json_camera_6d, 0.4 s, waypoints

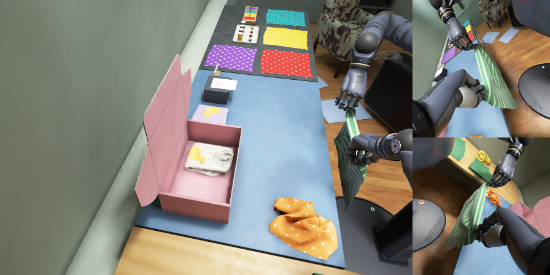R 520 -108 938, 1 68 73, -34 69 -64, 0, tips 14 40 125, 21 52 126, 6 48 126, -12 47 122, -28 49 110. L 469 74 769, 1 68 73, -7 73 -68, 0, tips 15 -47 123, 23 -56 127, 6 -47 124, -12 -47 122, -28 -49 110. Base. Camera 1588, -1 -68 -73
{"right": {"position": [0.520, -0.108, 0.938], "rotation": [0.941, 0.243, -0.237, -0.339, 0.692, -0.637], "gripper": 0.000, "thumb": [0.014, 0.040, 0.125], "index": [0.021, 0.052, 0.126], "middle": [0.006, 0.048, 0.126], "ring": [-0.012, 0.047, 0.122], "little": [-0.028, 0.049, 0.110]}, "left": {"position": [0.469, 0.074, 0.769], "rotation": [0.997, 0.049, -0.056, -0.074, 0.731, -0.679], "gripper": 0.000, "thumb": [0.015, -0.047, 0.123], "index": [0.023, -0.056, 0.127], "middle": [0.006, -0.047, 0.124], "ring": [-0.012, -0.047, 0.122], "little": [-0.028, -0.049, 0.110]}, "base": [0.000, 0.000, 0.000]}

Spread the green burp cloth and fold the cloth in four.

{"right": {"position": [0.480, -0.082, 0.978], "rotation": [0.944, 0.239, -0.228, -0.331, 0.694, -0.640], "gripper": 0.000, "thumb": [0.020, 0.079, 0.102], "index": [0.019, 0.029, 0.115], "middle": [0.005, 0.036, 0.119], "ring": [-0.012, 0.047, 0.122], "little": [-0.028, 0.049, 0.110]}, "left": {"position": [0.429, 0.101, 0.810], "rotation": [0.996, 0.056, -0.065, -0.085, 0.729, -0.679], "gripper": 0.000, "thumb": [0.021, -0.080, 0.102], "index": [0.019, -0.030, 0.114], "middle": [0.005, -0.040, 0.119], "ring": [-0.012, -0.047, 0.122], "little": [-0.028, -0.050, 0.110]}, "base": [0.000, 0.000, 0.000]}
